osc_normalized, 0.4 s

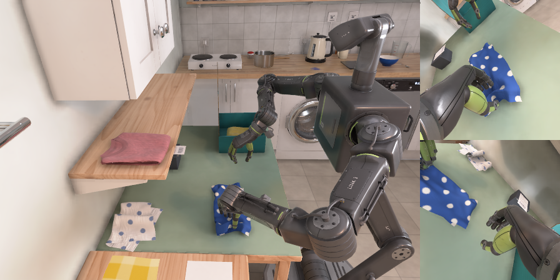R 387 -135 920, 1 0 -100, 99 16 1, 36, tips 15 22 124, 21 72 126, 4 72 125, -12 72 121, -27 74 109. L 427 160 862, -1 1 -100, -7 100 1, 36, tips 15 -21 124, 21 -72 125, 4 -72 125, -12 -72 121, -28 -75 109. Base. Camera 463 883 1625, 5 -86 -51, -100 -4 -3

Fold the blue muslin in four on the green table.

[0.000, 0.000, 0.000, 0.000, 0.000, 0.000, 0.27, 0.000, 0.000, 0.000, 0.000, 0.000, 0.000, 0.000, 0.000, 0.000, 0.000, 0.000, 0.000, 0.000, 0.000, 0.000, -0.019, 0.020, 0.070, 0.002, 0.000, 0.426, 0.25, 0.000, 0.000, 0.000, 0.000, 0.000, 0.000, 0.000, 0.000, 0.000, 0.000, 0.000, 0.000, 0.000, 0.000, 0.000, 0.000, 0.000, 0.000]
